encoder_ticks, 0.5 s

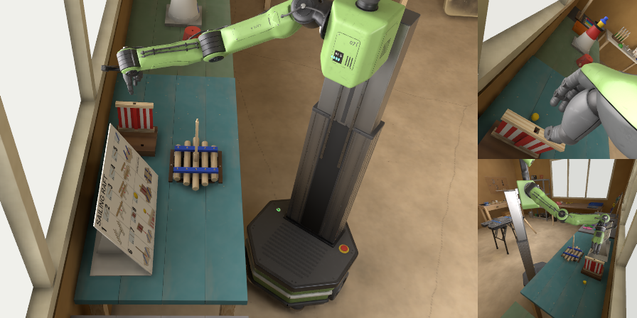R joints 36 47 45 -105 106, 386 -657 251, -2 -1 -100, -80 -60 2, 32, tips 15 23 125, 24 70 125, 6 70 126, -10 40 66. Torso joints 883. Base. Camera 1448 449 1482, -60 -35 -72, -58 81 8
2461,2585,2562,850,3258,32,15,23,125,24,70,125,6,70,126,-10,40,66,883,0,0,2048

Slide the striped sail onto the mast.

2460,2586,2565,848,3257,32,15,23,125,24,71,125,6,70,126,-10,40,65,856,0,0,2048
